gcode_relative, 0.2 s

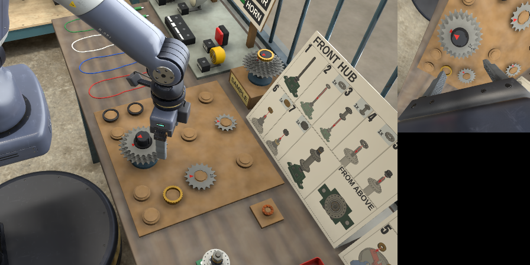R 417 -236 118, 1 1 -100, 59 80 1, 91. Base. Camera 213 -766 828, 30 56 -77, 92 -40 7

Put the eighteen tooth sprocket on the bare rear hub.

G91 G1 X22.7 Y-23.2 Z-7.7 A-0.3 B0.0 C7.4 S91.1
